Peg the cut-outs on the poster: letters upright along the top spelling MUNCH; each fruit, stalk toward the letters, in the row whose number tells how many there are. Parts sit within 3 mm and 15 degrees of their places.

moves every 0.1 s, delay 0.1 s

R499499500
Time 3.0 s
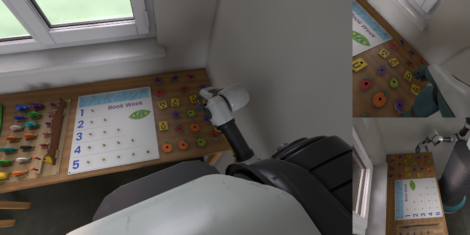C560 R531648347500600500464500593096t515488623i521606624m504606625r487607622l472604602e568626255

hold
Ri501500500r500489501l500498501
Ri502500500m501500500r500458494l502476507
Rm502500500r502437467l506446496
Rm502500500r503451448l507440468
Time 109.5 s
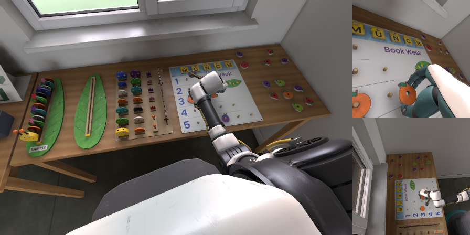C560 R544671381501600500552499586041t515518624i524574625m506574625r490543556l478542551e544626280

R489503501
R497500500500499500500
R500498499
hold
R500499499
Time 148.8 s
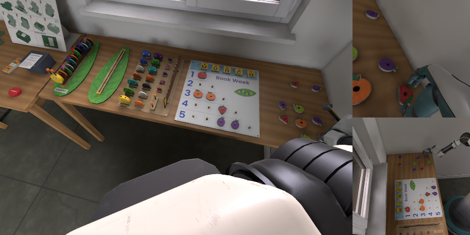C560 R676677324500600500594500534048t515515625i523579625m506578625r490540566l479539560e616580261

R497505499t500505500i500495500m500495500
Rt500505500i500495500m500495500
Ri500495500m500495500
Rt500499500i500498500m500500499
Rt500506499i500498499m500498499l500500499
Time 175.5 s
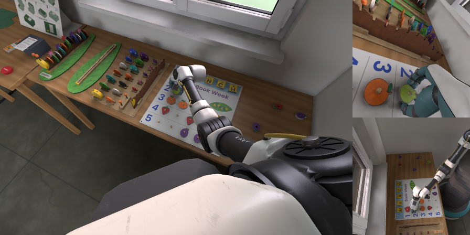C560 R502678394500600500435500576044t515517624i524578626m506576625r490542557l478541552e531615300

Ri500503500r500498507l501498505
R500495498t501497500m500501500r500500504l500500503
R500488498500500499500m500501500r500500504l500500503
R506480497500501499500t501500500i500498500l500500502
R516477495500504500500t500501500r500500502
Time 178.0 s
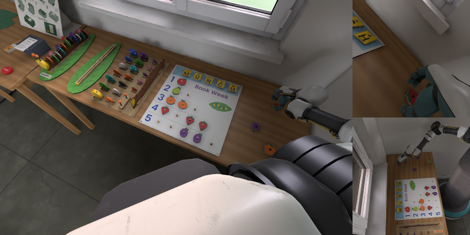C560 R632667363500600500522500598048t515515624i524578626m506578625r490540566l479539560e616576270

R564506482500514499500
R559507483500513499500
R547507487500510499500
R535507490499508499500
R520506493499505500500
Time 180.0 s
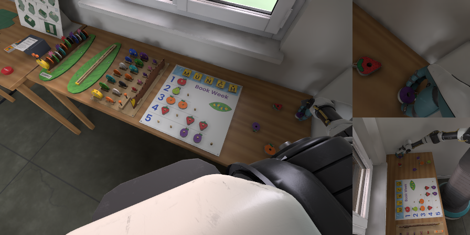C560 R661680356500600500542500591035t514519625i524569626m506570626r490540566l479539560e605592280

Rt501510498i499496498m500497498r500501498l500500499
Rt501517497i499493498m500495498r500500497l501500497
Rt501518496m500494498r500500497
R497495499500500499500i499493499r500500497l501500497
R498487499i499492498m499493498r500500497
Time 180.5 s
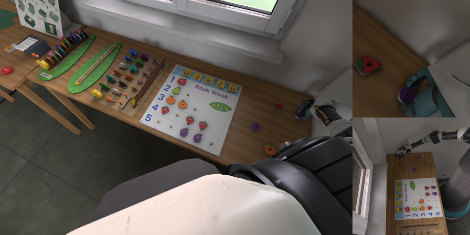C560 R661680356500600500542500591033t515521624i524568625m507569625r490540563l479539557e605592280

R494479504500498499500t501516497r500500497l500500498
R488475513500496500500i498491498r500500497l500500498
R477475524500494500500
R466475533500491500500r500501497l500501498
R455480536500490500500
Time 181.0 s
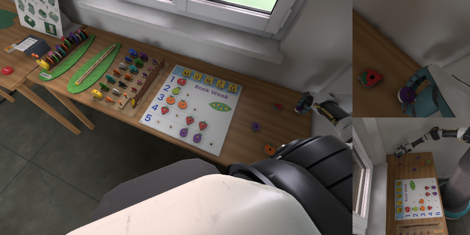C560 R656671362501600500537500593033t515521624i523568626m506569625r490540559l479539554e609586277

R447488534500489500500
R440495526500488500500r499501499l500501499
R435497517500487500500
R433498505500487500500
R433499494500486500500t500516497r500501499l500501499
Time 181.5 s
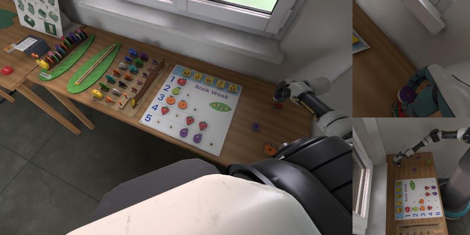C560 R625667375501600500515500599033t515521624i523568626m506569625r490541557l478541552e607590277

R434499485500485501500
R435499480500485501500
R436499478500486501500
R436499477500485501500
R436499474499486501500
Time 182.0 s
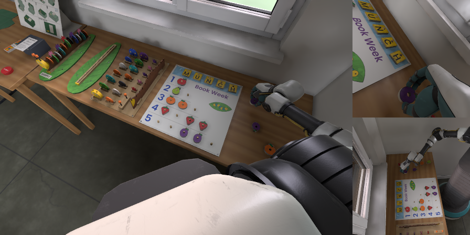C560 R594667367501600500490500599033t514521624i523568626m506569625r490542556l478542551e609591268

R438499471499486500500
R441499467500488500500
R444499463500489500500
R446499459500489501500
R449499456499489501500
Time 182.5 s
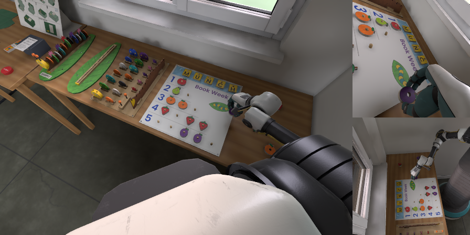C560 R565667350501600500470500595033t514521624i523568626m506569625r490542556l478542551e604600256

R453500451499490501500
R459502448499490500500
R465504447500490500500
R472507451500491500500
R478509459499492500500
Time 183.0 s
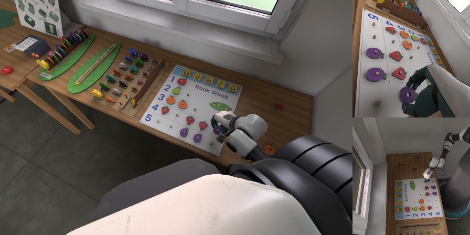C560 R546669325501600501454500589033t514521624i523568626m506569625r490542556l478542551e592609233

R484510469499494500500
R489507481
R495504491
R498500498499499501500
hold
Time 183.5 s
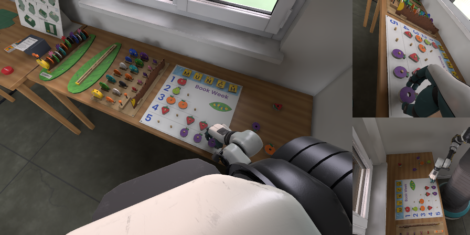C560 R542672316501600500449500586033t514521624i523568626m506569625r490542556l478542551e585611224

R499499501
hold
R499502502
R500505503m501494499r500501500
R500508503
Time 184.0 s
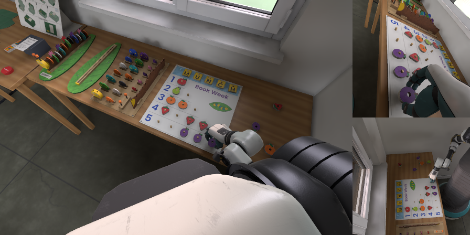C560 R542673317500600499449500586033t514521624i523568626m506570625r490542556l478542551e586611225

R499509501
R498509501
R498508500t500512497i500493498m500495498
R499506501501500500500t500504499i500498499m500498499
R499504501t500499500i500501500m500501500
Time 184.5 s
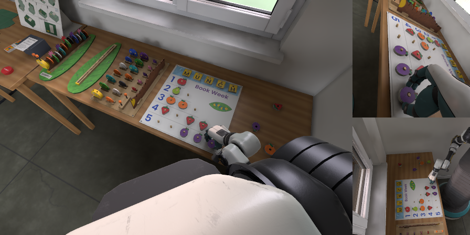C560 R542678317500600500448500586034t513520624i524568625m507570625r490543556l478542551e583613224

Rt501497500i499504500m500503500
R499500500t501496500i499506500m500505500
Rt501496500i500509500m500506500r500498503l500498504
Rt502496500i500508500r500497504l500499503
Ri500506500r500498506l501498505
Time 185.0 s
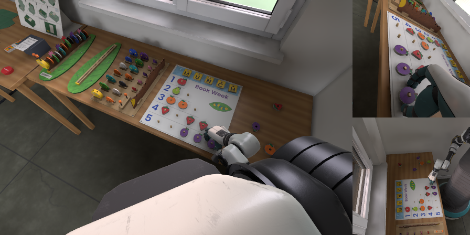C560 R542678317500600500448500586045t514516624i523577625m507576625r490541559l478540554e583613224

R499496500i500503500l501500503
R499489500l500500503
R502481509499500499500t500498500i501502500m499504500r500500502l500500502
R507476525499498499500t500499500i501500500m500503500r500500502
R515476541m500502500r500500502l500500501
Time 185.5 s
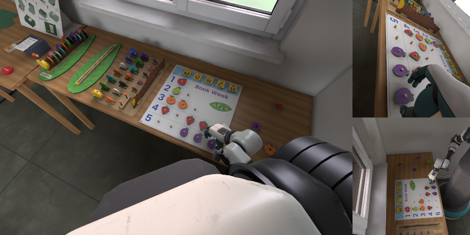C560 R544672321501600500448501585052t515513624i524580625m506580625r490540564l478540558e589611230

R526479550t500501500i500499500r500500502l500500501
R535484553
R540489553500499500500
R544493550
R548494546501499500500l501499501
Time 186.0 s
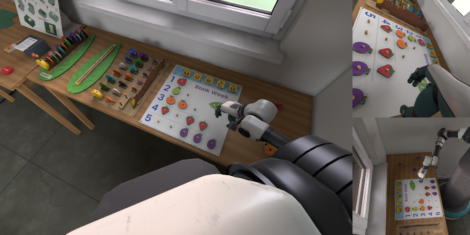C560 R561666345500600499446501584050t515514624i524580625m506580625r490540566l478540559e610593258

R553494539
R556494532
R560496525500505499500
R561500519500511499500
R563503514500517500500
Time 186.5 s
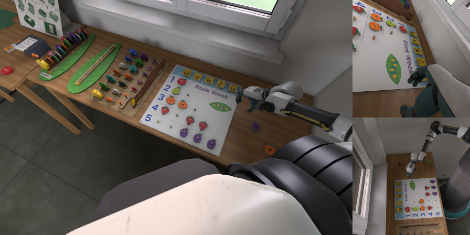C560 R589665361500600499451501587050t515514624i524580625m506580625r490540566l479539560e616574273

R563503512500520500500
R563504512500520499500
R561507513500518499500
R557510512500516499500
R550511509500514499500
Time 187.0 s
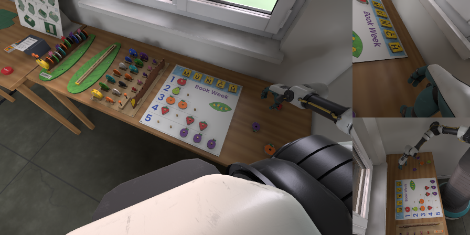C560 R621668368500600499481501598050t515514624i524580625m506580625r490540566l479539560e613580275

R540511504500513499500
R529511499500511499500
R518508497500507499500
R508504497
hold
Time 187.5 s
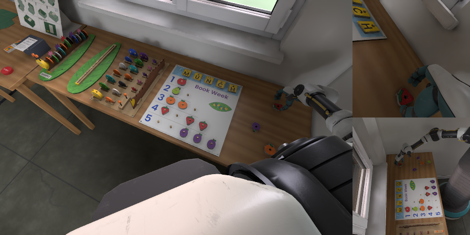C560 R635673368500600499496501600050t515514624i524580625m506580625r490540566l479539560e608588279

hold
hold
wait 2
R496497499
hold
hold
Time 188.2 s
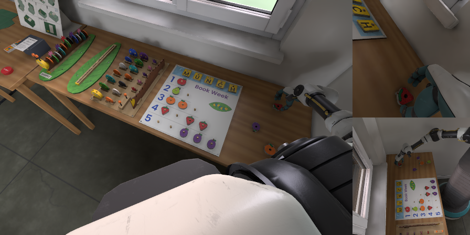C560 R634673368501600499496501600050t515514624i524580625m506580625r490540566l479539560e608588278

hold
R499503500501501501500
R499508499
R498512499
R498511499t500505500i500495500m500495500
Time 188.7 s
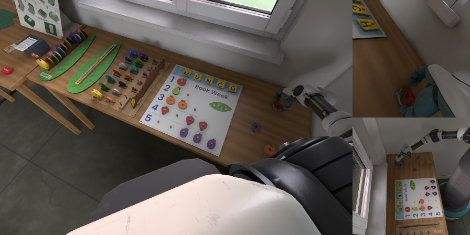C560 R635677368500600500497500600050t515514624i524580625m506580625r490540566l479539560e606591280

R498509499
R498504499t500505500i500495500m500495500
Rt500504500i500495500m500495500
R498499499i500495500m500495500
Rt500503500i500495500m500495500
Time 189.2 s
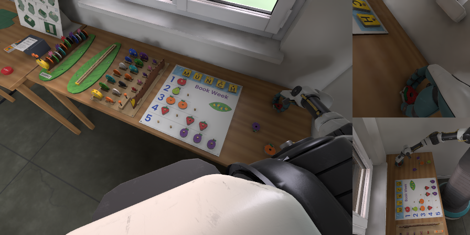C560 R635680368500600500497500600038t515519624i524572625m506572625r490540566l479539560e603593281

Rt500501500i499500500m500499500
Rt500507499i499498499m500498499r500500499l500501499
Rt501513498i499495499m500496499r500500497l500500497
Rt501517497i499493499m500494498l501500497
R498494499t501516497r500500497l501500497
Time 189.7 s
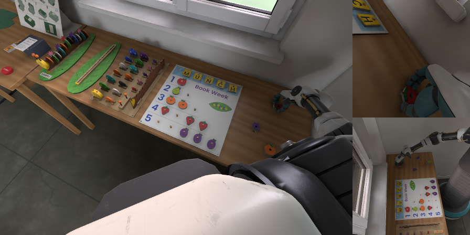C560 R635680369500600500497500600035t516521624i524571625m506571625r490540564l479539557e603593282

R498487499t501516497i499492499m500492498r500500497l501501497
R497482499500501499500t500513497r500500497
R493483499500503499500t500510498i500494498m500493498r500500497l500500498
R488486498500505500500t500511498r500500497l500500498
R485488498500507500500i499495499m499494499l500500498
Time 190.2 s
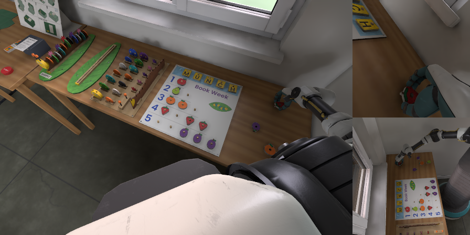C560 R633674368500600500500500600035t515521624i524570625m507571625r490540559l479540553e608589277

R484489499500508500500r500501498l500501498
R483490499500508500500
R480490499500509500500
R478489498500511500500r499501499l500501499
R475489498500513500500
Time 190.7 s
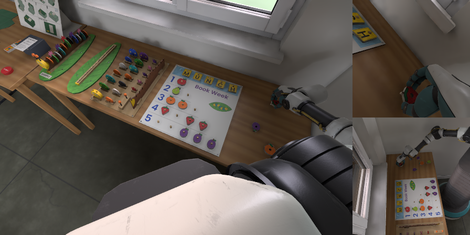C560 R624670368501600499515500599035t515521624i524570625m506571626r490541557l479541551e611586271

R473490499500514500500t501513498i499494499m501493498r499501499
R469493499500515500500t501515497m501492497r500502499
R466495499501517500500t501516496i499493498
R460497498501521500500
R454498498500524500500
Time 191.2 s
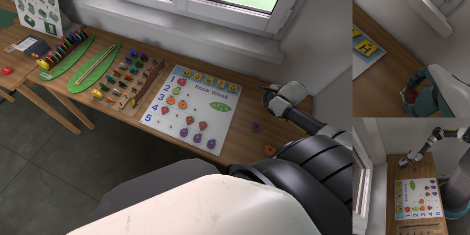C560 R609667367501600500542500591034t515521624i524570625m507571625r490543556l478542551e608593268

R447498499500527501500t501516497
R442499499500530500500
R437499498500533500500
R433500498499535500500
R431500498499536500500
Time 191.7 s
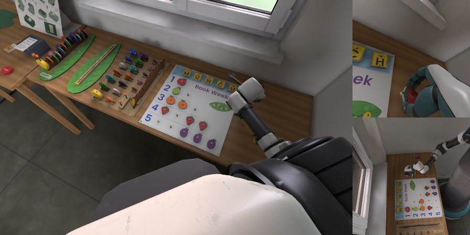C560 R581667367500600501582500557034t515521624i524570625m507571625r490543556l478542551e575621272

R430501498499536500500
R430501498499535500500
R429500498499536500500
R431500498499535499500
R431500498500536500500
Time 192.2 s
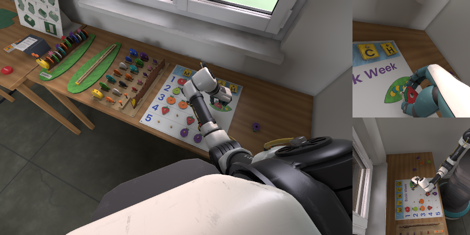C560 R547668366500600500600500499034t515521624i524570625m507571625r490543556l478542551e534623287

R436500498500533500500
R443499498500530500500
R453500497500525500500
R465502495500521500500
R478502495500514500500
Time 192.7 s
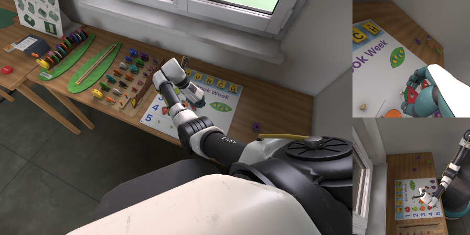C560 R521668365501600500588499452034t515521624i524570625m507571625r490543556l478542551e515611299

R490501497500507501500t500511498i500496499m499494498
hold
hold
R500498499500500500500
hold
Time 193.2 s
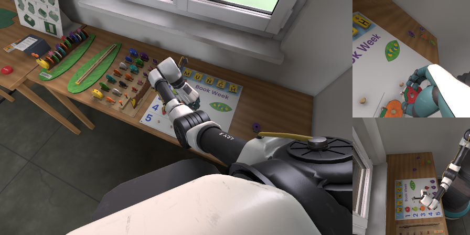C560 R518669364500600500585500447034t515521624i524570625m506571625r490543556l478542551e513609301

B500501499
B502508494
B505522484
B508537473
B510548464
B512555460
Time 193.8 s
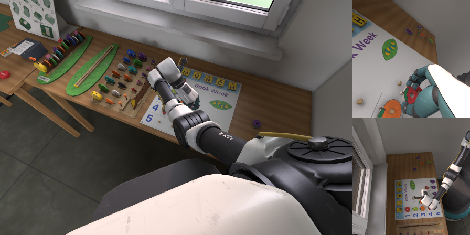C560 R516669364500600500585500447034t515521624i524570625m506571625r490543556l478542551e508609299

B513556458
B512551461
B509542468
B506529478
B503513490
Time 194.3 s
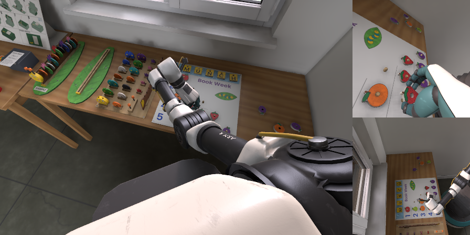C560 R519669365501600500585499447034t515521624i524570625m506571625r490543556l478542551e516609302

hold
hold
hold
hold
hold
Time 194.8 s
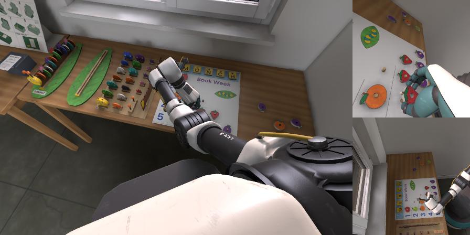C560 R518669364500600500585500447034t515521624i524570625m506571625r490543556l478542551e512609301

hold
hold
hold
R501504502500499500500
R500509503
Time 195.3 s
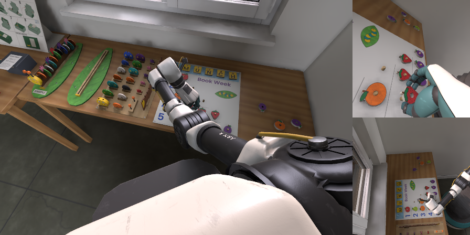C560 R518669364500600500585500447034t515521624i524570625m506571625r490543556l478542551e513608301

R499507503
hold
hold
hold
hold
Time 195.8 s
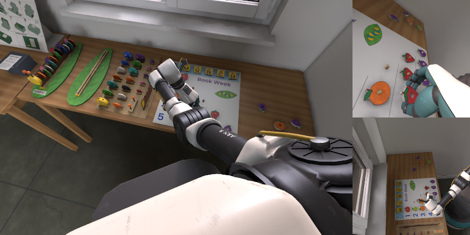C560 R518672366500600500585500448034t515521624i524570625m506571625r490543556l478542551e513607303

hold
hold
R500499499
R501499499
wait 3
R498501498501499500500
R497505498
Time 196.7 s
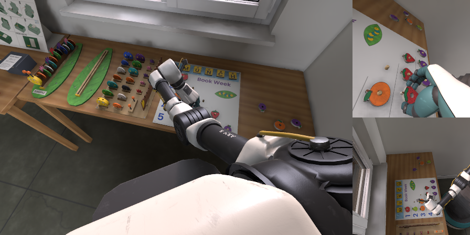C560 R519672366500600500585500448034t515521624i524570625m506571625r490543556l478542551e513607303

R497507498
R498507499
R499507499
R499508499500500501500t500509499i499497500m501495499
R500506499t500503500i500499500m500498500
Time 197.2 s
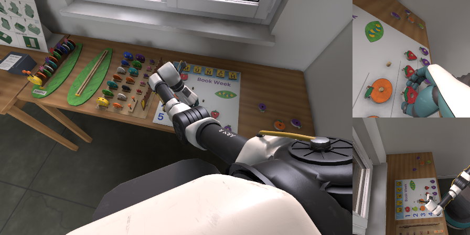C560 R518676365500600500586500448034t515521624i524570625m506571625r490543556l478542551e513606304

R500503499t500499500i500501500m500501500
Rt500497500i500503500m499503500
Rt500495500i500505500m500505500
Ri500506500m500507500r500498504l500499504
R500499499t500498500m501506500r500499504l500499503
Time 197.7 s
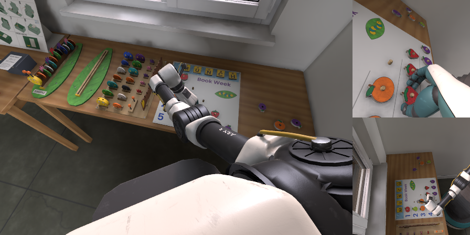C560 R518678366499600500586501448043t515517625i525574625m505575625r490543556l478542551e513606304

Ri499502500m501505500r500498507l501498506
R500495499l500500503
R499487499500500499500i499501500r500500503l500500503
R505482499500499499500t500495500i500506500m500505500r500500502l500500502
R516483498500497499500m500503500r500500502
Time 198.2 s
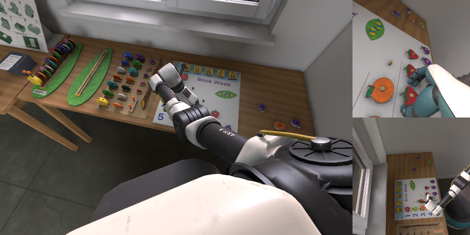C560 R518676366500600500586500448048t515516625i524577625m506580625r490541563l478540557e513606304

R533487496500496500500
R547490494500495500500r500500501l501500501
R558495492500496500500
R565500490500496500500l500499501
R568502488
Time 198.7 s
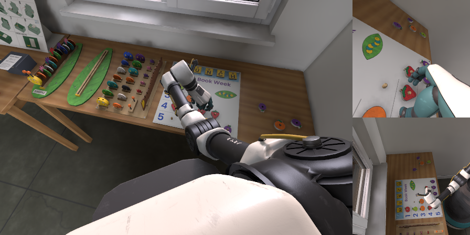C560 R538671364500600500589500454057t515511625i524583625m506583625r490541566l479540559e529618295

R567501487
R568499485
R567497484500501499500
R567496482500503499500
R567494481500505500500
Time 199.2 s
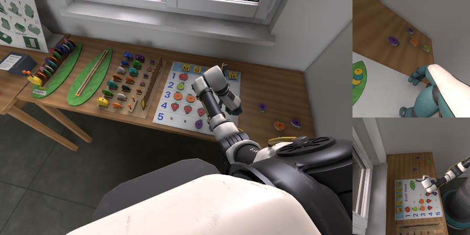C560 R572672357500600500589500455057t515511625i524583625m506583625r490540566l478539560e556622287

R566493481500505500500
R565492481500505500500
R566495481500505499500
R565498482500505499500
R562502483500504500500
